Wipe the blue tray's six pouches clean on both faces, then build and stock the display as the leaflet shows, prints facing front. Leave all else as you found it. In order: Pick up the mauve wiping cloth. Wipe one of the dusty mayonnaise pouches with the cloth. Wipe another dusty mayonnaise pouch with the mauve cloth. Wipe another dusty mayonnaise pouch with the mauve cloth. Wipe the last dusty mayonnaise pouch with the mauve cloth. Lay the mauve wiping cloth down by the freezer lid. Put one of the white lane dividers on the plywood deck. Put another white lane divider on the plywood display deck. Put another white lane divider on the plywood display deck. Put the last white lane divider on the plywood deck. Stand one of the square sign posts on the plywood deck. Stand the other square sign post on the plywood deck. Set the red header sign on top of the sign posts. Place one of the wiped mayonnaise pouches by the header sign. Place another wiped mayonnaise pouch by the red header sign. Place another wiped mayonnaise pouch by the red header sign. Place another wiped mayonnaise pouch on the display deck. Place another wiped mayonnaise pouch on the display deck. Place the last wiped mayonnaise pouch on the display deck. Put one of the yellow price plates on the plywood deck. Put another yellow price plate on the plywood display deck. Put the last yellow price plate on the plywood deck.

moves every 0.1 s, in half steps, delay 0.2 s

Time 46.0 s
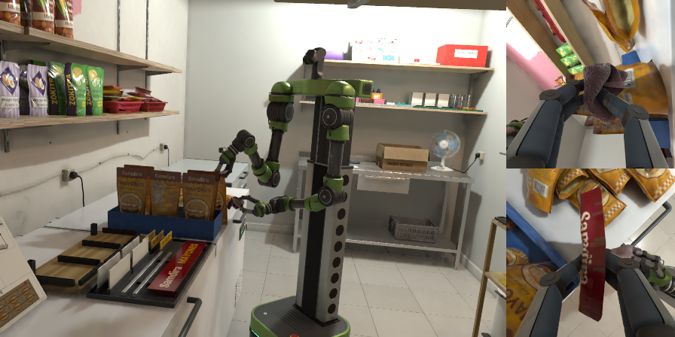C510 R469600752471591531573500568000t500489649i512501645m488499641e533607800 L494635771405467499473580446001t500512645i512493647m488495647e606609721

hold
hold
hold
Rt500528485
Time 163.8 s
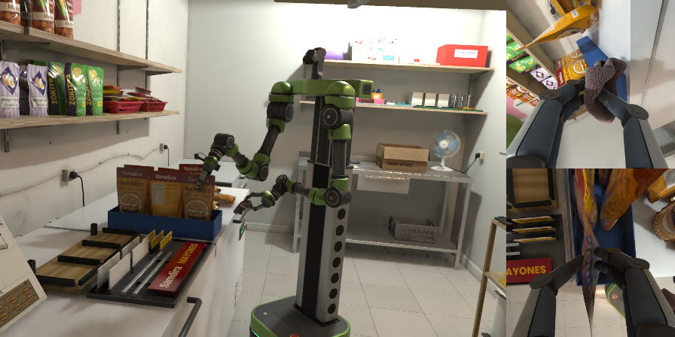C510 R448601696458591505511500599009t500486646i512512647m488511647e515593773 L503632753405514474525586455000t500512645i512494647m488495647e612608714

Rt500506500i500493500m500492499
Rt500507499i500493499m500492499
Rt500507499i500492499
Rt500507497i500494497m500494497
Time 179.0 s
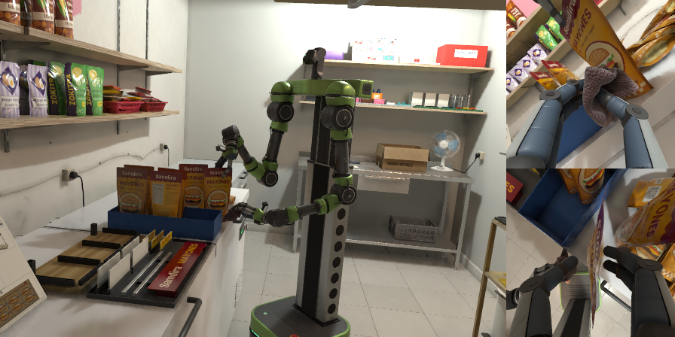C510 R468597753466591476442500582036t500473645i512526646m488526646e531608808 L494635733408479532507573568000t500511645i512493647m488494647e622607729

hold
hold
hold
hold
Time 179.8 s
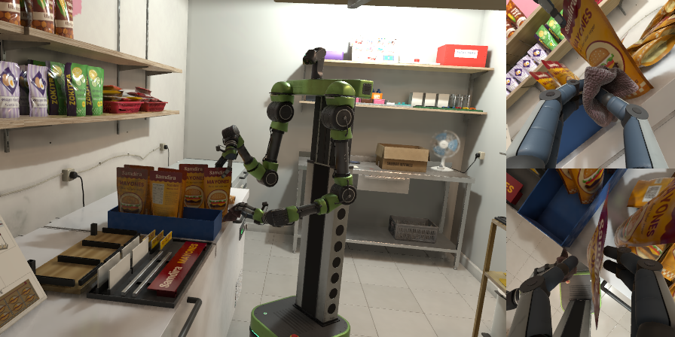C510 R468598753465591476444500583035t500474645i512526646m488525646e532608809 L494635733408479532507573568000t500511645i512493647m488494647e622607729

R501514508500514500500t500500501i500499500m500500501
R498514509500514500500t500504499i500496499m500496499
R498516509500514500500t500497502i500501501m500501501
R500516510500514500500t500498501
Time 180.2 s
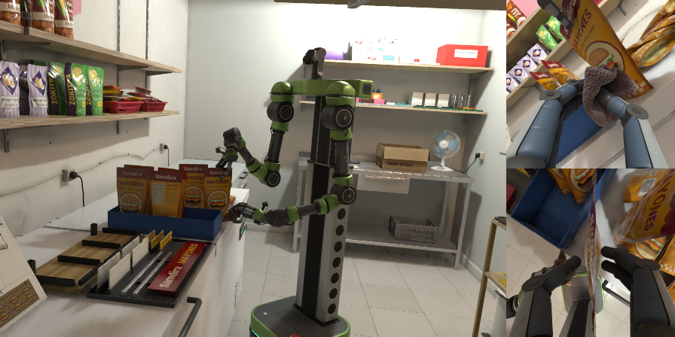C510 R468600754464591479450500587029t500477645i512523646m488523646e535608811 L494635733408479532507573568000t500511645i512493647m488494647e622607729

hold
Rm500501500
hold
Rt500504500i500496500m500495500
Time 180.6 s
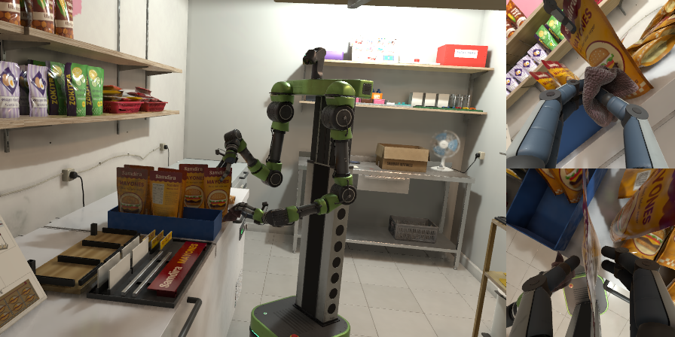C510 R467602756463591481456500590031t500475646i512524647m488523647e538608812 L494635733408479532507573568000t500511645i512493647m488494647e622607729

Rt500505500i500495500
Rt500505500i500495500
Rt500505500i500495500m500495500
Rt500505500i500495500m500495500
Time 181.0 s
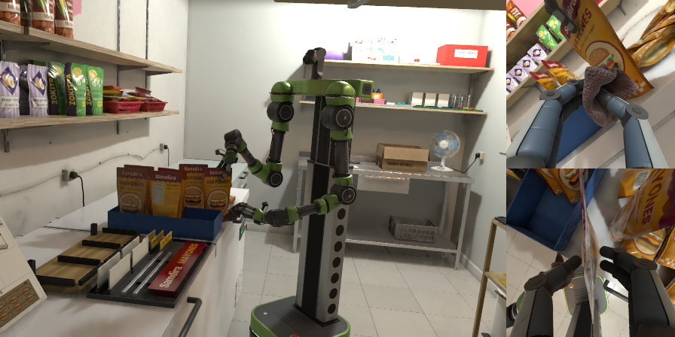C510 R467602756463591481456500590022t500480646i512519647m488519647e538608812 L494635733408479532507573568000t500511645i512493647m488494647e622607729

Rt500505500i500495500m500495500
Rt500505500i500495500m500495500
Rt500505500i500495500m500495500
Rt500505500i500495500m500495500
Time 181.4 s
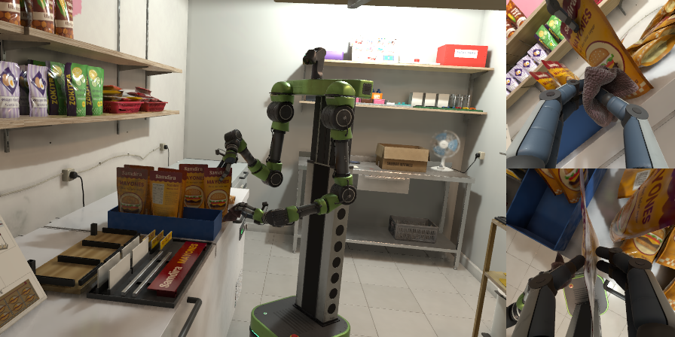C510 R467602756463591481456500590012t500485646i512514647m488514647e538608812 L494635733408479532507573568000t500511645i512493647m488494647e622607729

Rt500505500i500495500m500495500
Rt500505500i500494500m500494500
Rt500506500i500494500m500494500
Rt500507499i500494499m500493499
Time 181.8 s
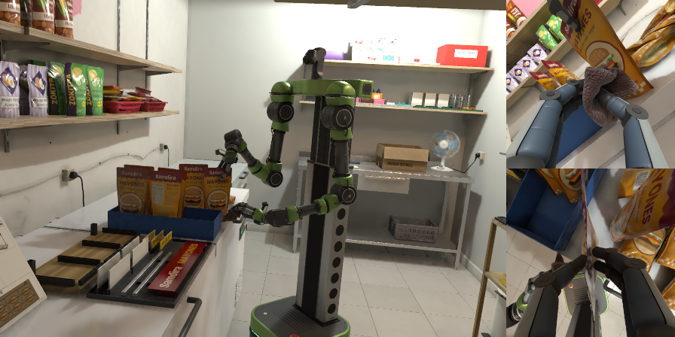C510 R467602756463591481456500590003t500489646i512510647m488510647e538608812 L494635733408479532507573568000t500511645i512493647m488494647e622607729

Rt500507499i500493499m500492499
Rt500503498i500493499m500491498
Rt500510495i500493497m500491496
Rt500518491i500488494m500486493
Rt500524488i500485492m500483491
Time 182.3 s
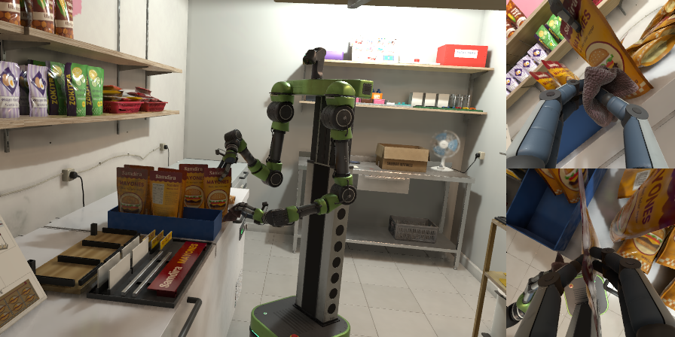C510 R467602756463591481456500590000t500489648i512506648m488507649e538608812 L494635733408479532507573568000t500511645i512493647m488494647e622607729

hold
hold
hold
hold
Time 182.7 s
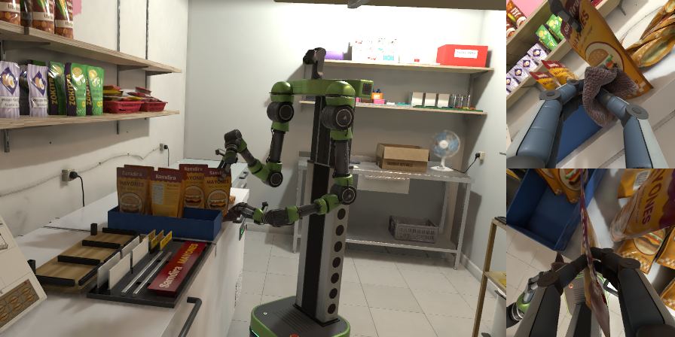C510 R467602756463591481456500590000t500491646i512506647m488507648e538608812 L494635733408479532507573568000t500511645i512493647m488494647e622607729

R502492501 L507498511488496498500
R503486500 L513496521476492498500
R503476500500504500500 L522494536461486497500
R503470500500510500500t500520490 L528494544450484495500
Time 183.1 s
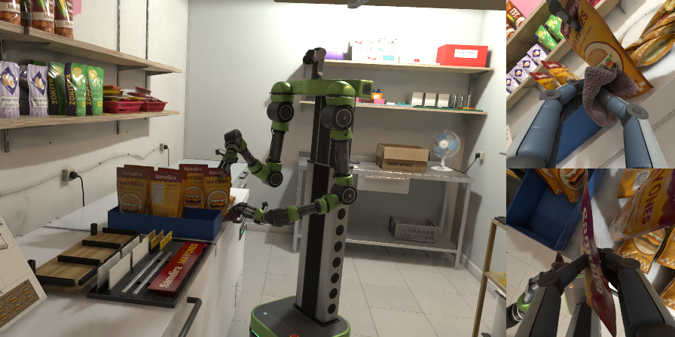C510 R467602756463591481456500590000t500493646i512506648m488507648e537608812 L494635734407481531507576565000t500511645i512493647m488494647e624606729

R504466498499518502500 L532492550444482495500
R503464497499526502500 L533490548440480497500
R504468495499534502500i500482491 L529488547445480501500
R507468495500538503500 L524488546448482504500
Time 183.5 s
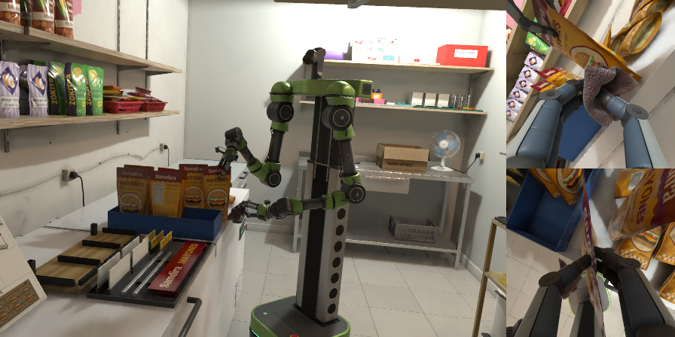C510 R467598755462591485464500593000t500495645i512508649m488508648e535608810 L498635741404494526504592539000t500511645i512493647m488494647e636603724

R507476495500542503500 L514490546454484506500
R505482497500544503500 L507494545455482510500
R505488497499546502500t500515492 L500496547457482514500
R505490497499552502500 L492498550455480520500
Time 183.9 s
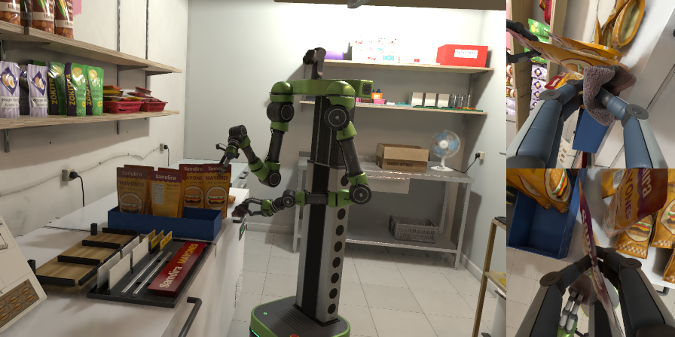C510 R468595755459591495486500599000t500498644i512511650m488510650e535608809 L501634749402498518500599512000t500511645i512493647m488495647e638602713

R505492494499556502500 L485500555451478525500
R506492492500560503500 L479500560449476530500
R505492491500562503500t500512494 L478498562448476532500
R504492493500562503500 L478498565449478533500
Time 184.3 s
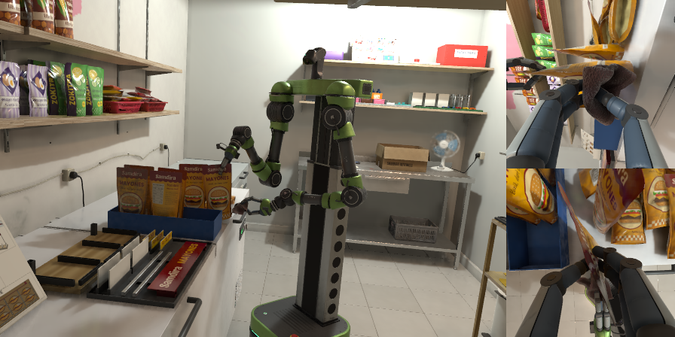C510 R468595754459591509522500598000t500500642i512511650m488511650e535608807 L498635759401487507486597481000t500511645i512493647m488495647e626605708

R505492494502560501500 L479500563450478532500
R505492494500558500500t500514493i500477489 L483500556457480527500
R505492494500554500500t500518490 L486500545465484520500
R504492495500548500500i500482492 L493498528477490512500
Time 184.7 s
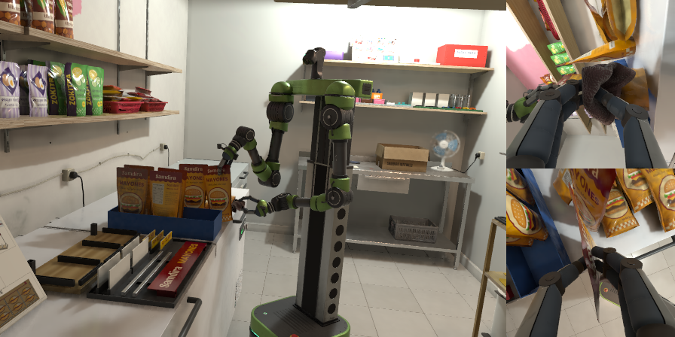C510 R468595753464591521550500586000t500493646i512508648m488508649e533607802 L495635768404473501475586456000t500511645i512492648m488494647e610608716

R504492495500538500500
R504492495500528500500
R505494497500518500500 L502500501499500502500
R506502499m500486493
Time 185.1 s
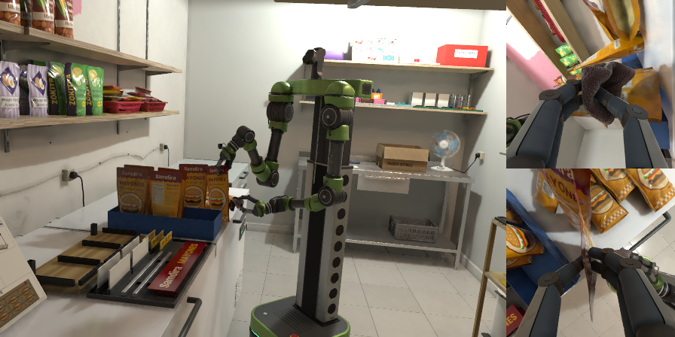C510 R468594752470591529569500572000t500489648i512505647m488504647e531606797 L494635771405468499473580447000t500511645i512492648m488494647e606609721

R504512501
R504522501499502502500i500486494
R503526503t500525487
R503520503
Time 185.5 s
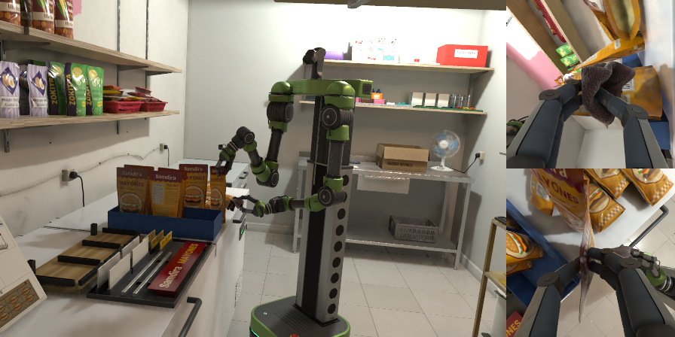C510 R468597752471591531573500569000t500488648i512503646m488502646e532606798 L494635771405467500473580447000t500511645i512492648m488494647e606609721

R502512501
hold
hold
hold
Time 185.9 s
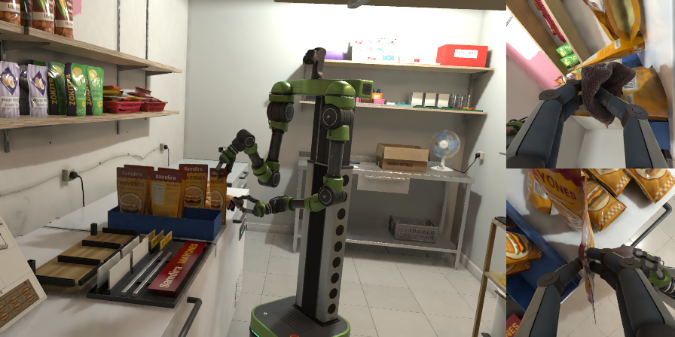C510 R468599752471591530573500569000t500489648i512504646m488502646e533607800 L494635771405467500473580447000t500511645i512492648m488494647e606609721

hold
hold
hold
hold
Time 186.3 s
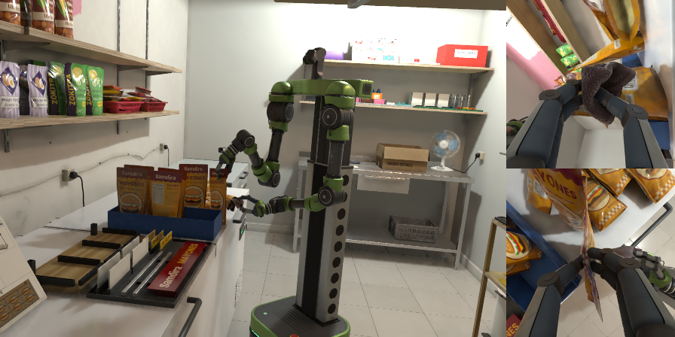C510 R468600752471591530573500569000t500489648i512504646m488503647e533607800 L494635771405467500473580447000t500511645i512492648m488494647e606609721

R503494500
R503490500t500523488
R503484500
R502484501
hold
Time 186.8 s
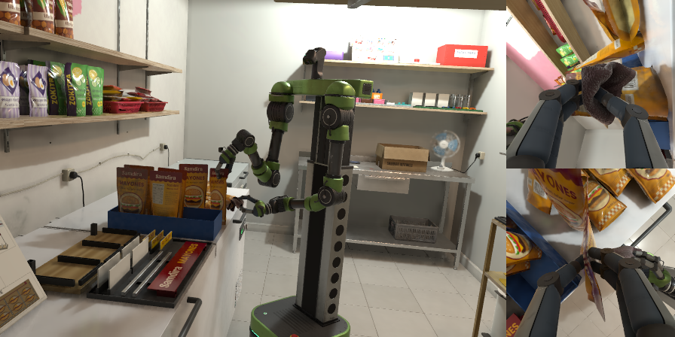C510 R468599752471591531573500569000t500490647i512505647m488503647e533607799 L494635771405468500473580447000t500511645i512492648m488494647e606609721

hold
hold
hold
hold
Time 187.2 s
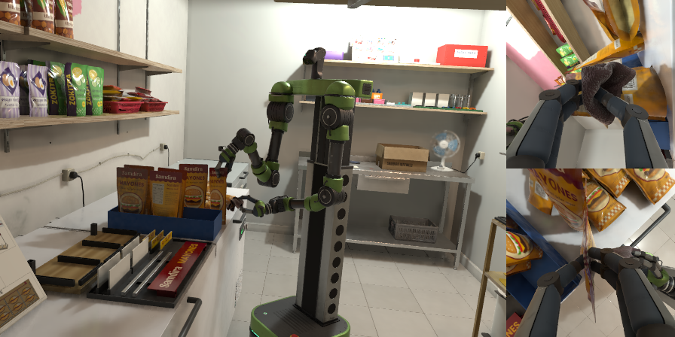C510 R468598752471591531573500569000t500491647i512505647m488505648e532607799 L494635771405468500473580447000t500511645i512492648m488494647e606609721

hold
hold
R503494500 L484508494
R503492500 L465518489499498502500
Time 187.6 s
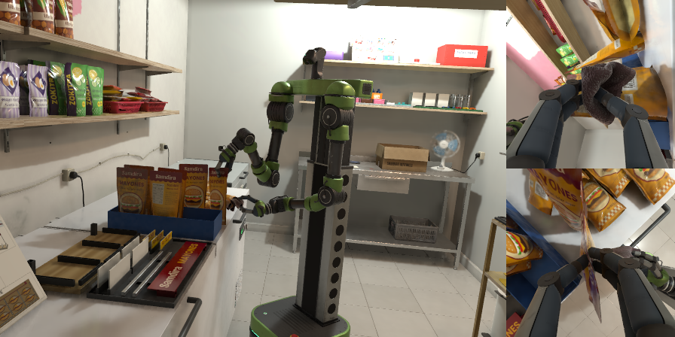C510 R468597752471591531573500569000t500492646i512504647m488506648e532607799 L494635771405468500473580447000t500511645i512492648m488494647e606609721

L440530482499496502500
R502494501 L427534476
Ri500484492 L430528468
L445516460
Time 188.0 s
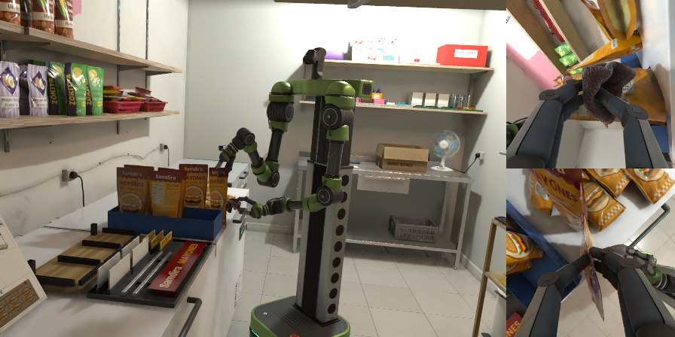C510 R468597752471591530573500569000t500492646i512507648m488508649e532606798 L487638769406467499473580447000t500511645i512492648m488494647e601609726

L463504457
Rm500481491 L476490457
L489460460498502499500
L495424465
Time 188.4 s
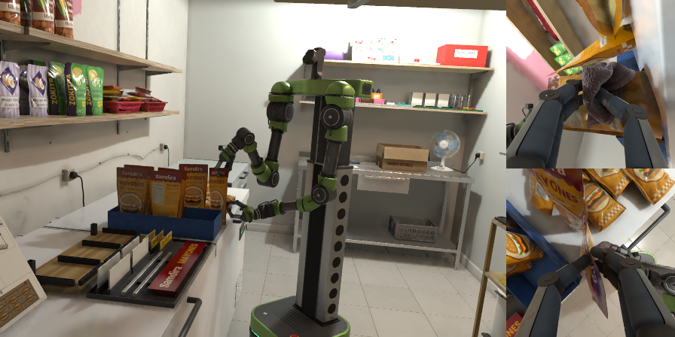C510 R468597752471591530573500569000t500493646i512508649m488509649e532606798 L478641763406467498473580446000t500511645i512492648m488494647e598608727

L493390476500502500500
L485374490500500500500
Rt500520490 L476396507500496500500
L473442517500494500500
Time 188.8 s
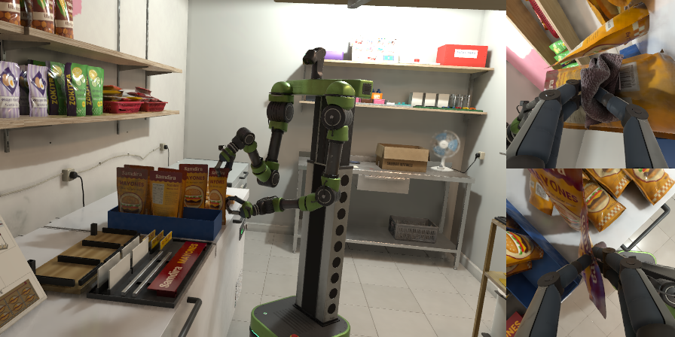C510 R468597752471591530573500569000t500493646i512508648m488508649e532606798 L476629757405468499473580447000t500511645i512492648m488494647e604609723

L475510524499492502500
L485572524
L497616516
L509632505500500500500
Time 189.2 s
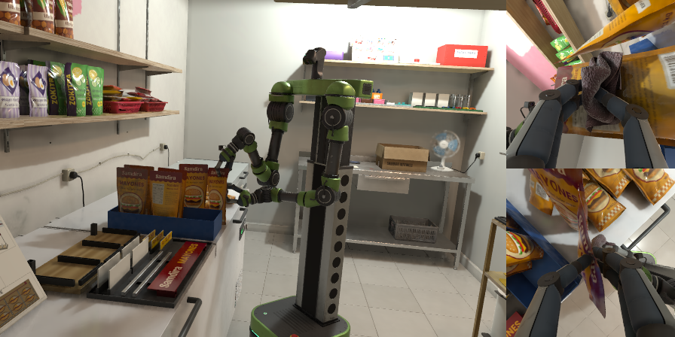C510 R468597752471591530573500569000t500493646i512509649m488508649e532606798 L472621760405468496475580446000t500511645i512492648m488494647e599608726

L522604489500504500500
L527558480501506498500
L526490475501506498500
L520430475500506500500
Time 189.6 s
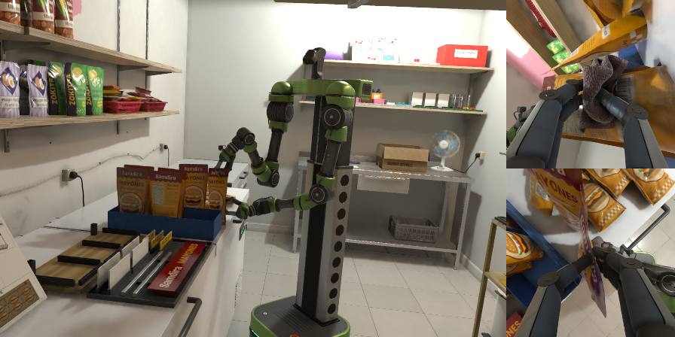C510 R468597752471591530573500569000t500493646i512509649m488509649e532606798 L473640761406467497474580446000t500511645i512492648m488494647e596608728

L505384481500502500500
L492366491
L481392505500496500500
L475440518499494502500
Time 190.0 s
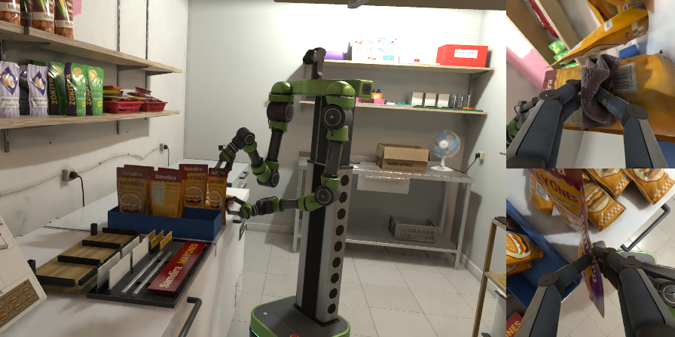C510 R468597752471591530573500569000t500493646i512510649m488509649e532606798 L475629757405468499473580447000t500511645i512492648m488494647e604609723

L477510525499492502500
L485572524
L497616516
L510630503500500500500
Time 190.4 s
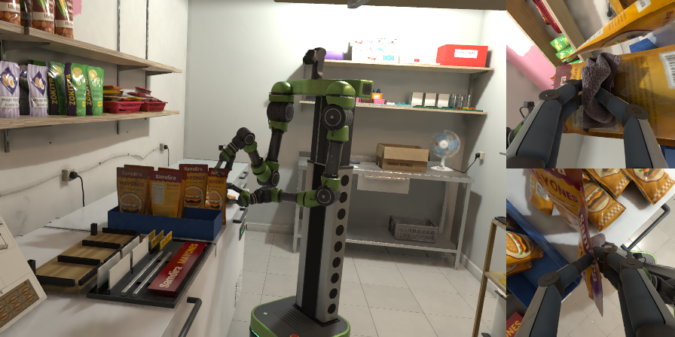C510 R468597752471591530573500569000t500495645i512511650m488509649e532606798 L472621759406467496475580446000t500511645i512492648m488494647e599608726

Ri500478489 L520604488500504500500
L525558479500506500500
L526490475498508499500
L520430475
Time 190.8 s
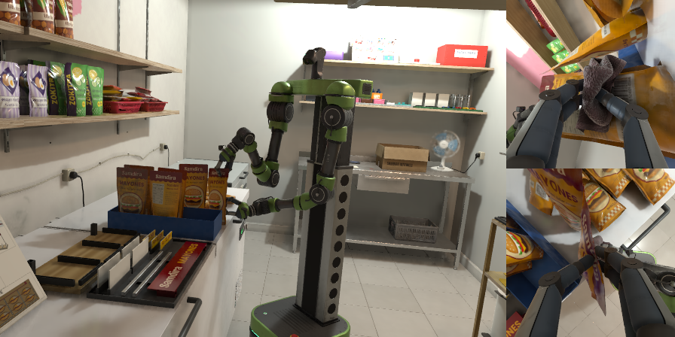C510 R468597752471591530573500569000t500496644i512513650m488511650e532606798 L473640760406467497474580446000t500511645i512492648m488494647e596608728

L507384482
L492366491500500500500
L479392503502496501500
Rt500516492 L474438515502494501500
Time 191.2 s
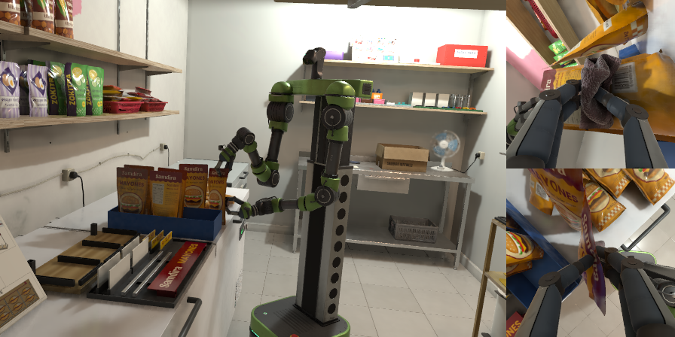C510 R468597752471591530573500569000t500496644i512512650m488511650e532606798 L475629757405468500473580446000t500511645i512492648m488494647e604609723

L478508523499492502500
L485568524
L497614516
L509630502500500500500
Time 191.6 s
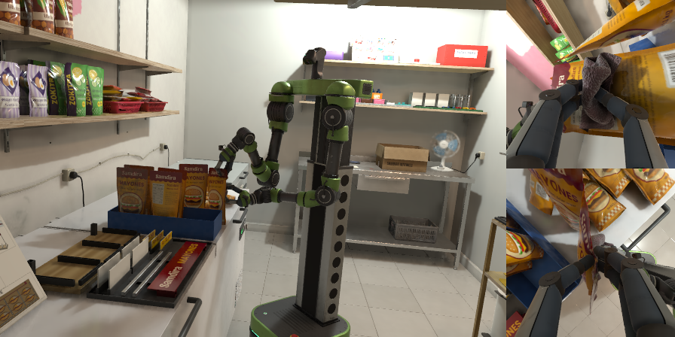C510 R468597752471591530573500569000t500498643i512512650m488511650e532606798 L471622759406467496474580446000t500511645i512492648m488494647e599608726

L519604490500504500500
Rt500513494 L525558479501506498500
L525490476501508498500
L519430477
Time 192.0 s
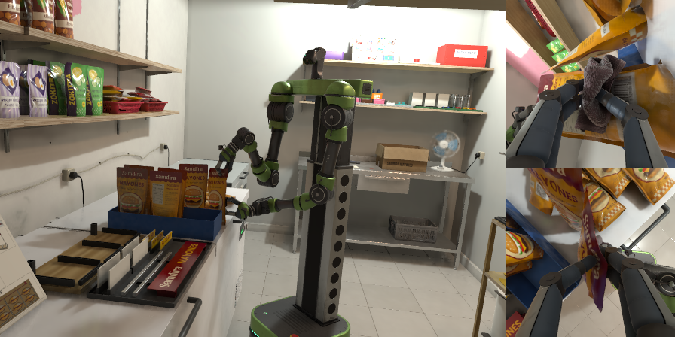C510 R468597752471591530573500569000t500500642i512514651m488512650e532606798 L472640760406467497474580446000t500511645i512492648m488494647e596608728

L507384482
L492366491
L481392505499496502500
L474438515499494502500
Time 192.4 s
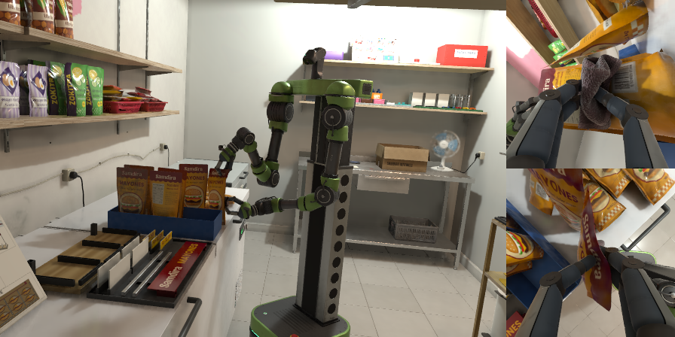C510 R468596752471591530573500569000t500499643i512514651m488512650e532606798 L474626756405468499473580447000t500511645i512492648m488494647e604609723

L478508523499492502500
Ri500479490 L487570523
L499614514
L509630502500500500500
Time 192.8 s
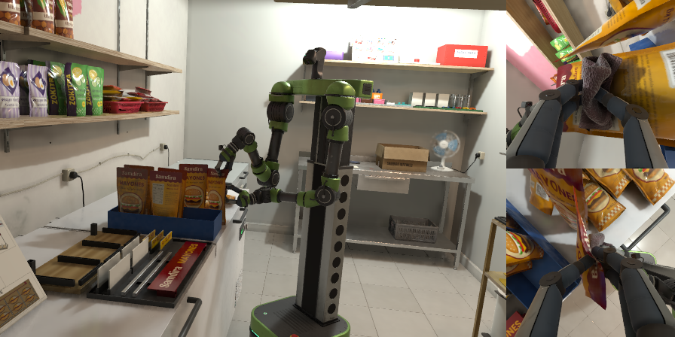C510 R468596752471591530573500569000t500496645i512510649m488509649e532606798 L471621759406467497474580446000t500511645i512492648m488494647e599608726

L519602490500504500500
L525556482501506498500
L523486478500506497500
L519426477498506499500
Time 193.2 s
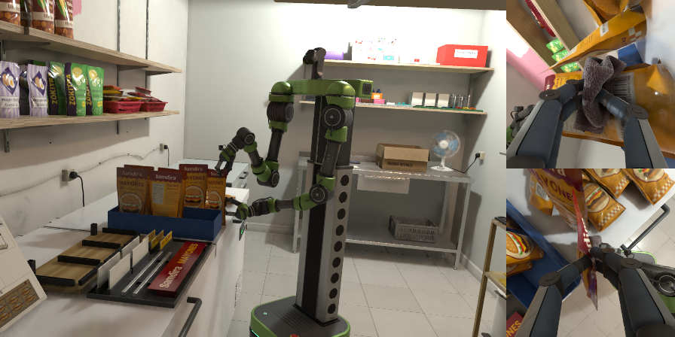C510 R468596752471591530573500569000t500495645i512507648m488508648e532606798 L473641759406467497473580446000t500511645i512492648m488494647e596608728

L504382483500502500500
L490364490
L479390503500496500500
L476438514499494502500
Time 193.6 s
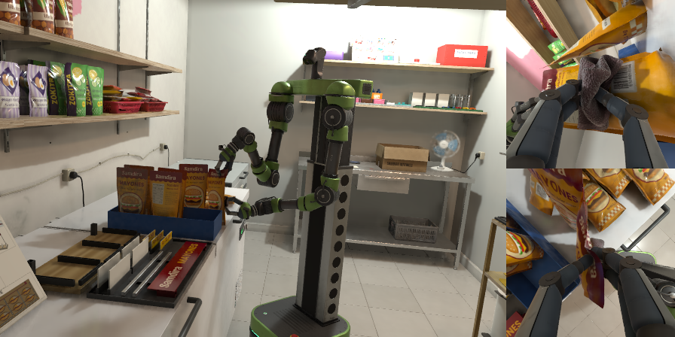C510 R468596752471591530573500569000t500495645i512508648m488508649e532606798 L474630756405468499473580447000t500511645i512492648m488494647e603609723

L479510522499494502500
L488570524499494502500
L500616516
Ri500484493 L510628503500500500500
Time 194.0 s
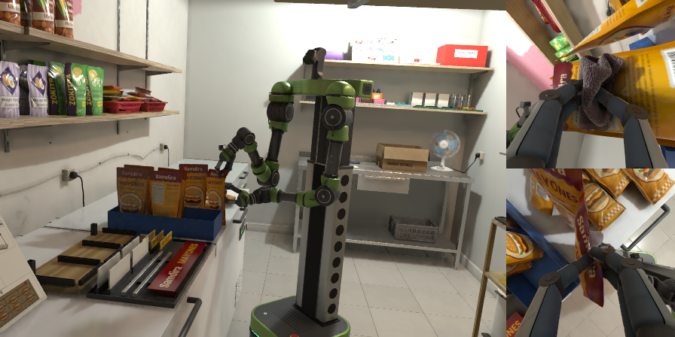C510 R468596752471591530573500569000t500493646i512507647m488507648e532606798 L470621758406467497474580446000t500511645i512492648m488494647e599608726

L518602494500504500500
Rt500521489 L521560494
L532520508
L545494527500502497500
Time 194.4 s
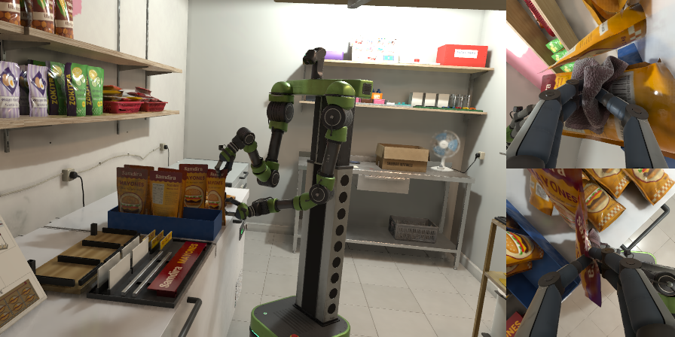C510 R468596752471591530573500569000t500492647i512506647m488506648e532606798 L472640759406467497474580446000t500511645i512492648m488494647e595608728

L567476535503496490500
L582466529505490481500
L590464504508484468500
L589466477509480458500
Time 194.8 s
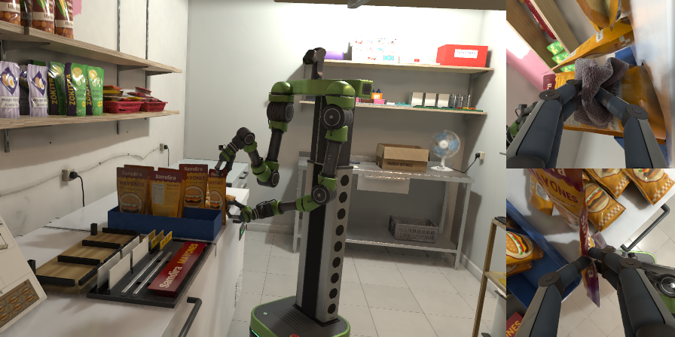C510 R468596752471591530573500569000t500492647i512505647m488506648e532606798 L480640762405470496477581446000t500511645i512492648m488494647e601609725

L586466459509476451500
L582468454511476449500
L571474460510480456500
L557480469508484465500
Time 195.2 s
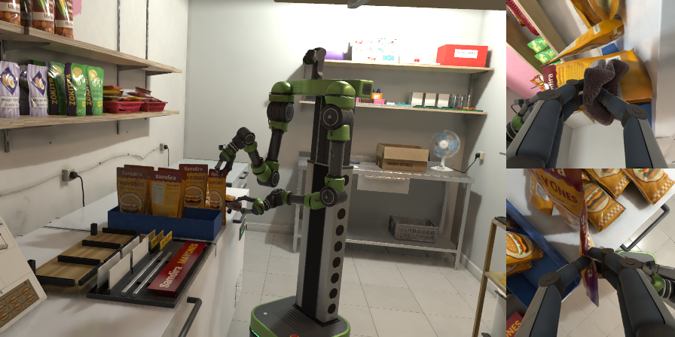C510 R468596752471591530573500569000t500492647i512505646m488506648e532606798 L494635759402494483503586449000t500511645i512493647m488495647e610608717

L535486482505490478500
L518492491502494488500
hold
hold
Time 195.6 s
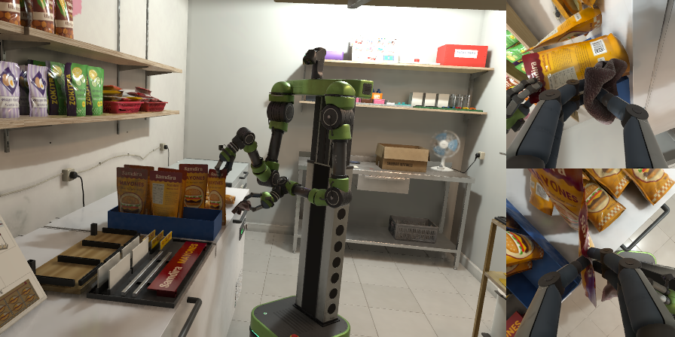C510 R468596752471591531573500569000t500492647i512503646m488506648e532606798 L503632753404513476523586454000t500511645i512493647m488495647e613608714

hold
hold
hold
hold
